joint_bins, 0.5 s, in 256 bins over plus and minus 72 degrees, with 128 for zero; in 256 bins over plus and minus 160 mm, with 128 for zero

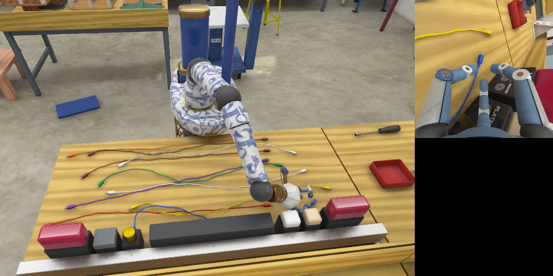R joints -10 69 6 58 -124 -65 120, 617 340 59, -14 80 -58, 79 44 43, 29, tips 0 -22 146, 20 12 147, -20 11 147. Torso joints 526. Base. Camera 1131 -116 962, -69 10 -72, 13 99 2

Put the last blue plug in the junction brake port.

128 129 128 127 128 127 128 52 128 128 128 128 128 128 128 128 128 128 128 128 128
